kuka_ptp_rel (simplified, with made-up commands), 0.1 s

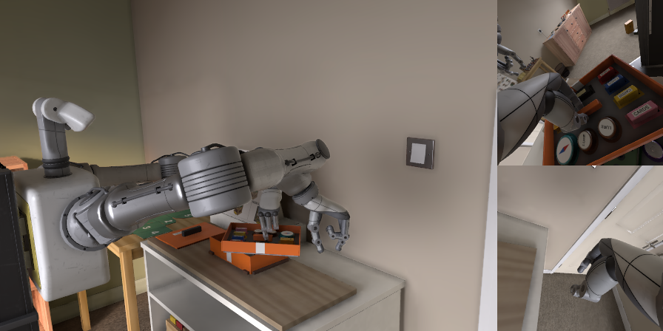R joints 119 102 -116 108 -103 64 -120, 549 -480 234, 0 0 -100, 87 -49 0, 16, tips 15 28 134, 16 74 135, 7 47 81, -11 44 71. L joints 88 13 -59 59 114 -87 -71, 626 -142 144, 1 -1 -100, 70 71 0, 1, tips 16 -38 134, 18 -61 135, 7 -49 68, -11 -47 60. Torso joints 627. Base. Camera -212 -1167 665, 59 78 -21, 79 -61 -4

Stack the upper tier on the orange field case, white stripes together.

R: PTP_REL {A1 0.64, A2 0.18, A3 0.39, A4 -0.35, A5 0.68, A6 0.83, A7 -0.82}
R: GRIP(16.6)
L: PTP_REL {A1 1.21, A2 -0.06, A3 0.13, A4 -2.62, A5 0.87, A6 -4.94, A7 -6.42}
L: GRIP(0.0)
SET_torso({t1 -7.5})
